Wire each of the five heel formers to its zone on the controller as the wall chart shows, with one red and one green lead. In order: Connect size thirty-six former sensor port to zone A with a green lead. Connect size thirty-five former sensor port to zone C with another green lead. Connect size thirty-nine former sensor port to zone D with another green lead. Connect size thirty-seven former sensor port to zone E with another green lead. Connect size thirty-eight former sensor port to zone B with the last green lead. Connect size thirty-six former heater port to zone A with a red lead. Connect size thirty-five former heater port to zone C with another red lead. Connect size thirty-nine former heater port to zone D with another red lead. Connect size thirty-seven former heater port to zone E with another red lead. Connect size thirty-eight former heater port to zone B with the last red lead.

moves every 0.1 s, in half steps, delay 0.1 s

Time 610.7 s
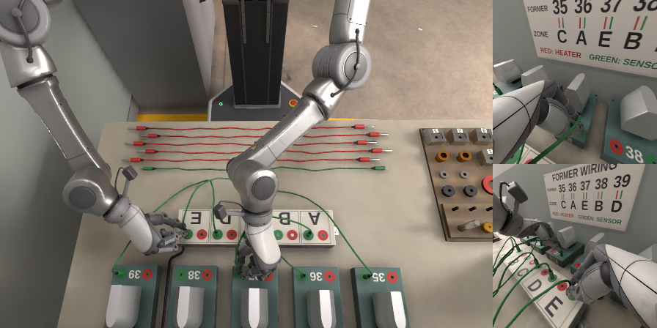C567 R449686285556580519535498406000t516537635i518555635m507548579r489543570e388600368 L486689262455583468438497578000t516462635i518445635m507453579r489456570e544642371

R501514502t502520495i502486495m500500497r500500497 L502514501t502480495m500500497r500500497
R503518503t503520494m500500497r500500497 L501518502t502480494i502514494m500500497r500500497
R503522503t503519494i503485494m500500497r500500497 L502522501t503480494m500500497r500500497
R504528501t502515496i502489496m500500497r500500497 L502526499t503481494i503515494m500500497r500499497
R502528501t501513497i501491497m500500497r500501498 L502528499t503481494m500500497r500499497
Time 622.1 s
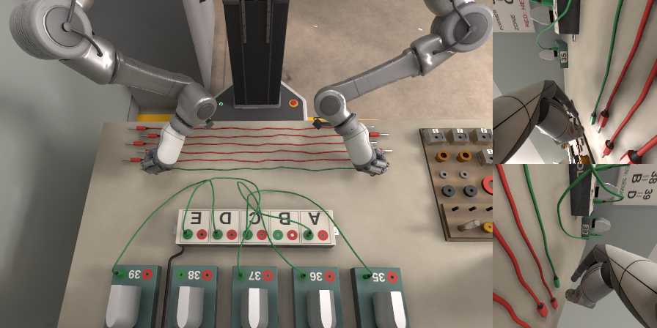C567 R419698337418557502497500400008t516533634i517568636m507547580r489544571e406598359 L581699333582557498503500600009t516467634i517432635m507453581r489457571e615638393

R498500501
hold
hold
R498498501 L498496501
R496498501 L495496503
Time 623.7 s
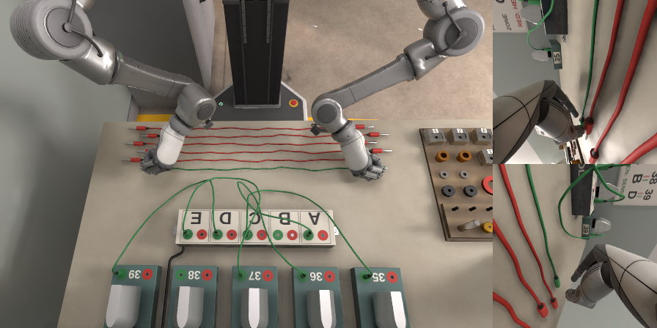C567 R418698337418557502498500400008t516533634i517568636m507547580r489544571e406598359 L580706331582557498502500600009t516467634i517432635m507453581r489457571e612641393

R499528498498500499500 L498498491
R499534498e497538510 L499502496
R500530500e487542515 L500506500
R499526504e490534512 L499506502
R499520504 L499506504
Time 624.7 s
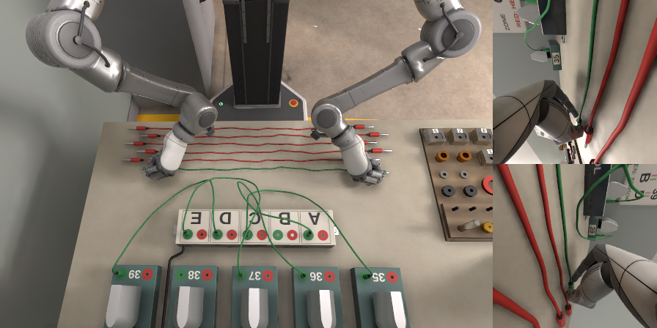C567 R418707336418557502497499400009t516533634i516568635m507547580r489544571e405608361 L580707329582557498502500600008t516467634i516432635m507453581r489457571e611642392

R501504504t501505500 L501504504t501487497i502512497
R500502506i501496500 L500502506499500502500t501488496m500500497r500500497
R498502506t501506500i501493500 Lt501491498i501505499m500500497r500500497
Rt501506500i501493500 Lt501491497i501505498m500500497r500500497
Rt501507499i501493499 Lt501491497i501506498m500500497r500500497
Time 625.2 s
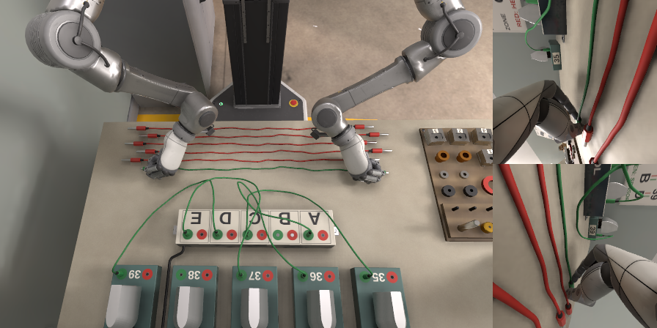C567 R418707337418557502497500400005t516536635i517565637m507547580r489544571e405608361 L580707330582557498502500600001t516462633i518439634m507453575r490457567e611642393

Rt501508499i501491499 Lt501491497m500500497r500499497
Rt501506499i501494499 Lt500491498m500500497r500499497
R499500502t501508498i501492498 L499500504t500491498m500500497r500499497
R501488502t501512496i502489495m500500497r500500497 L497488503t500491498m500500497
R505474504t502516495i502488495 L493472504t500492498i501507498m500500497r500499498e503488490
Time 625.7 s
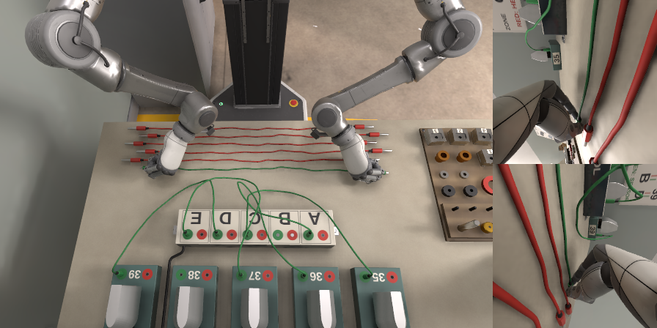C567 R418707337418557502497500400001t516536636i517559637m507547580r489544571e404607361 L580707330582557498502500600000t517461634i518438634m507452570r489455562e612642393

R508462502t502515495i502490495m500500496r500500497 L491462504t500494498i501506498m500499498e501484488
R508462502t501509497i501492497m500500497r500500497 L490462505t499497499i500503499r499498499e501488490
R505476504t501507498i501493498m500500497r500500497 L493476504t499498500i500502500m499500501r500500501
Rm500500497r500500497 L498492501t499498500m499501503r500500502
R500498500i501491497m500500497r500501498 Lt500497499r500501503
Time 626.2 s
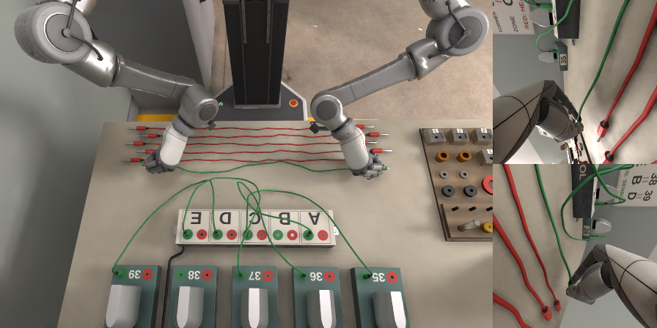C567 R420699337418558502497500400000t517539635i517562636m507548575r489544566e404602361 L578700330582558498502500600001t516462634i517437635m507452569r489454561e613639391

Rt501507498 Lt500496499i501504499
Lt500496499m500500502
Lt500497499
Lt499497499i500505499
R501498502 L501498504t499497499
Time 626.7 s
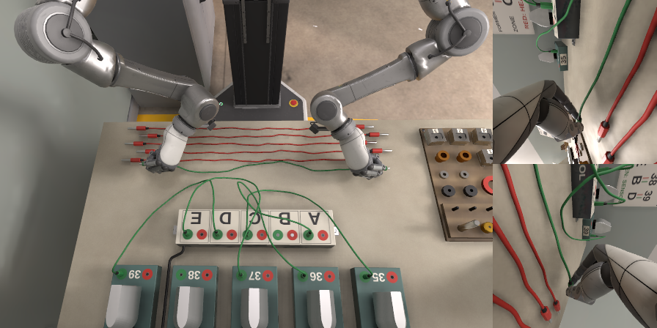C567 R420699337418558502497500400000t516538635i517561636m507548572r489545564e404602361 L578700330582558498502500600000t517462634i518437635m507453572r489455563e613639391

Lt500496499r500500501
hold
hold
R502484492498502485500 L491484493500498515500
R505468483498502470500 L486468483498498529500
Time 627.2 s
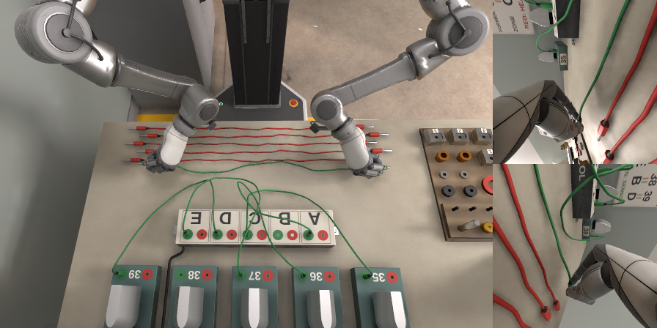C567 R421698336421561502497499400000t516538635i517561636m507548572r489545564e402601361 L578699330579561499502500600001t516462634i517438635m507453572r489455564e614638391

R506462479497502466500t501508498e448446514 L483460480498498535500
R508464479495502465500e456450514 L480462482498498535500
R509466476496502463500t501508498i501493498 L481464478496496534500
R509468476496502463500t501508498 L480468476496496534500
R510470472495504465500t501509497i501492497 L478468475498498535500
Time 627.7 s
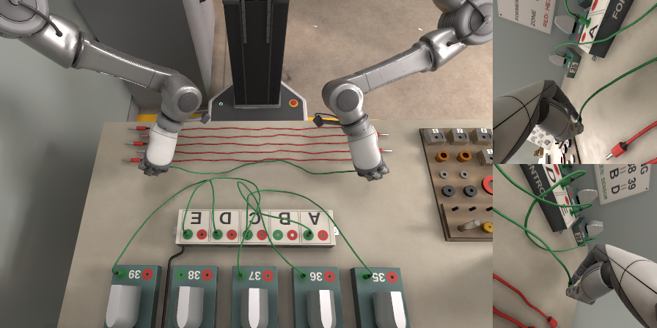C567 R424690329445584501494498400000t516538635i517562636m507548572r489545564e388588366 L572690323555583499498502600001t516462634i517438635m507453572r489455564e619633393

R510474472497502466500t501510497i502490497m500500499r500501499 L476470474498498537500e514482502
R510478474498502464500t501508497i502491497 L479476477496498536500t500496499e515484504
R509482477496502463500t501509498i502490497m500500498r500501498 L483482480496498534500t500495499i501505498
R506486479495502465500t501510497i501488496m500501498 L483486480498498535500t500494499i501506498m500500499r500500499
R507488477495502465500t501512497i501487496m500501497r500501498e467496528 L483486480498498535500t500495499i501504498
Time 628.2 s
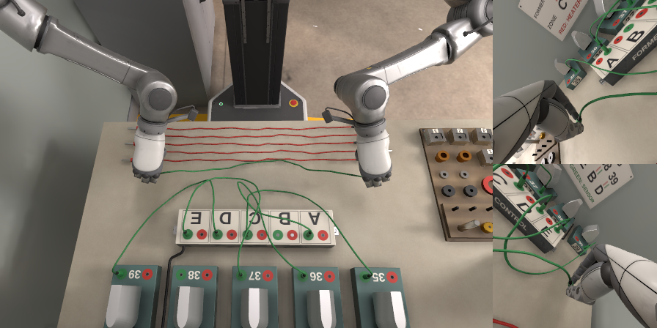C567 R428685322472596500492497400000t516538635i518561636m507548571r489546563e378584373 L565685317528596499496503600000t516462634i517439635m507453572r489455564e623630395

R509490476496502463500t501513496e471498529 L483490480496498534500t500495499i501504499
R509492476496504463500t501514496i502486495r500501498 L481492478496498534500t499495499
R508492473496504463500t501514496 L480492476498498535500t499495499
R510494472496502463500t501514496 L478494475498496537500t500494498i501506498
R510496472495502465500 L478496475496496536500t500492497i501507497m500499499r500500499
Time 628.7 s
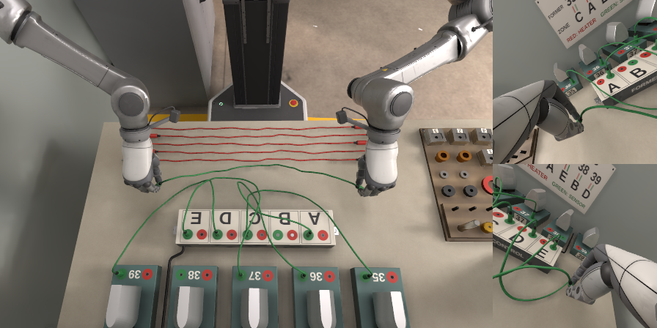C567 R433683314508600497488498401000t516538635i517560636m507549568r489547560e368585382 L558683310492600497492502600000t516462635i518438635m507453571r489455563e625632399

R510498474495502465500 L479496477496498534500t500491497i501508497m500499498r500499498e495510509
R509500477496502463500 L481498480496498534500t500490497i501509497m500499498r500499498e495510509
R506506479496504463500 L485502481496496534500t500489497i501510497m500500498r500499498
R506512481495504465500 L486510483496496534500t500490497
R506518481497502468500 L487516482497498532500t500490497m500500499
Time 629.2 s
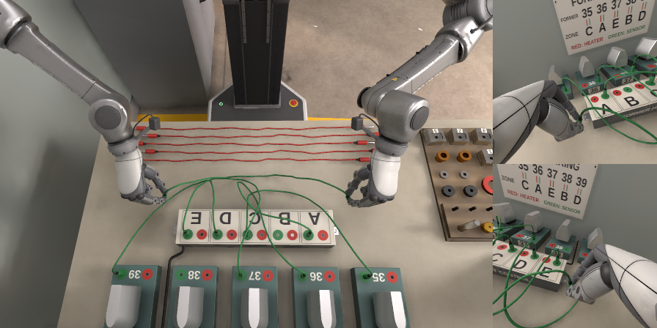C567 R436684307540592493485499401000t516538635i517560636m507549568r489547560e364595389 L551684303460592494489501599000t517462634i518439635m507452569r489454561e624636402

R505536483497502474500 L488536484499498527500t500489497
R504552485496502478500 L491550487498498520500t500489497
R503554490497502482500 L495552494498498514500t500489497i502510496m500500499
R501546496497502489500 L499544498499498512500t500489497
R508530502498502493500t501512496i502489496m500500499 L494528500t500491497i501508497
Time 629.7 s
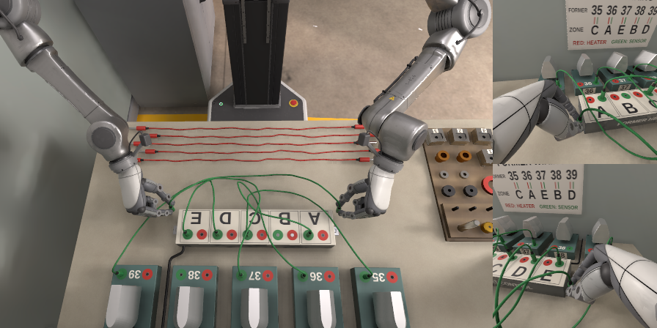C567 R438695302556583491484500401000t516538635i517560636m507549568r489547560e365615395 L548695300444582493487499599000t516462635i518440635m507451568r489454561e619644405

R515516504t501511497i502490497 L489514503t499494498i500504498
R518506503t501507498i501493498m499500500r500499501 L484504504t500496499i500503499m500500502r500500501
R514500502t501507498m500499502r500499502e511498484 L487500502t500496499m500501503r500501502
R510498501t501507498m500499503r500499503e509494484 L487498502t500495499i501505499
R512498501500500500500t501509498i501491497e507498490 L489496501t500494498i501507498
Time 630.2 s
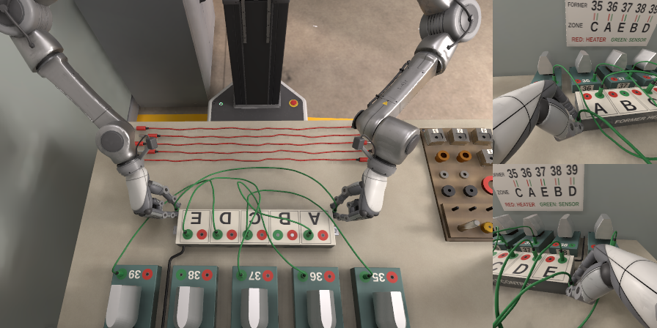C567 R440697303557582490483500401001t516538635i517561636m507548569r489546561e367618394 L546698300443582493487500599001t516462635i517438635m507452570r489454562e617646405

Rt501510497i502490496r500500501e507502491 L489496501t500492498i501508498
Rt501511497i502489496m500500499r500500499 Lt500491497i502509497m500499499r500499499
Rt501512496i502487496m500501498r500500498 Lt500490497i502510496m500499498r500499498
Rt501513496i502486496r500501498 Lt500489497i502511496
R508494502t502517495i503483494 L493494502t500486496i502514495
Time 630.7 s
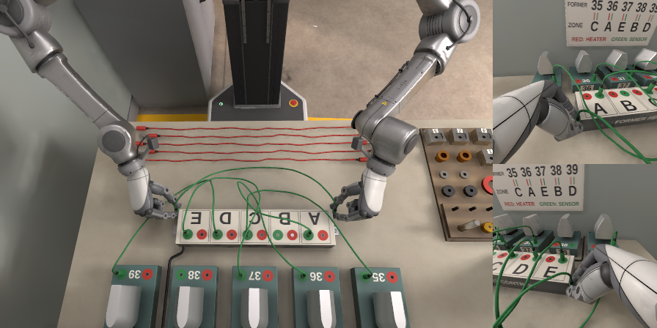C567 R441697302556582490482500402000t516538635i517561636m507548569r489546562e367617394 L546698300444582493486499599001t516462634i517438635m507452569r489454561e617647405

R495480503t503526490i505474488 L503478503499504502500t501477491i504523490r500500501
R484458504500500500500t504532486i507468484 L514456502498506501500t503471487i506529485
R484430504500504500500t504529488i506471486m500500499 L514428502498508499500t502471487r500500499e538440478
R494410498500504500500t502521492i504480491r500500499 L504408501500512500500t501478492i502523490m500500499e539426467
R504406480500506500500t502518494i503483493 L481404493502516501500t501482494i503518493
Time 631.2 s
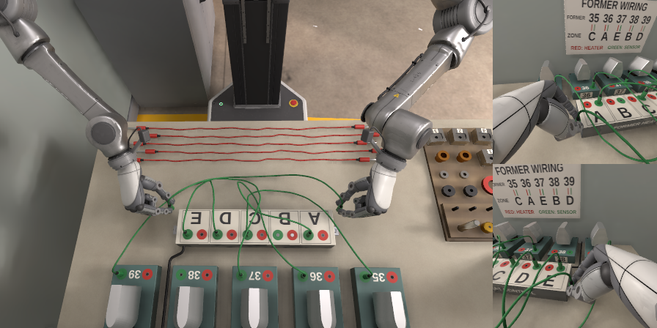C567 R438684302556582489481500402000t517539635i518560636m507549568r489547561e362605393 L547683300443582495493501600000t517461634i518439635m507452568r489454560e624636402

R510414457500508500500t502521492i502480491 L459416484502520501500t501479492i503521491
R515442432500510500500t502516495i500484494 L435442473500526500500t502476491i503524489
R519468412500510500500t502516495 L416468466500532500500t503473489i501526487
R521484404502512501500t502517494i503482493e564486431 L406484465500532500500t503470487i499528485
R522488402500512500500t503520492i503478491e572490429 L402486464500530500500t504469486
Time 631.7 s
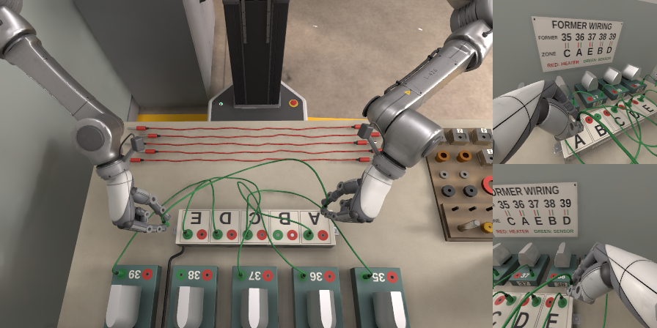C567 R443670282556582484472501404000t517539635i518561636m507549568r489547560e372595380 L529670293444582510518500598000t517461634i518440635m507452568r489454560e617624383

R520500410498512501500t503524491i503476489 L407490467500528500500t504469486i505528485
R518516422498512501500t503527489i505473488 L417498470500526500500t504470486
R511540447499508502500t504529488i505470486 L438524476498520499500t504470487
R504560470499504502500t504532486i504468484 L461546483498512499500t504470487
R502562486t504532486 L482556491t504470487
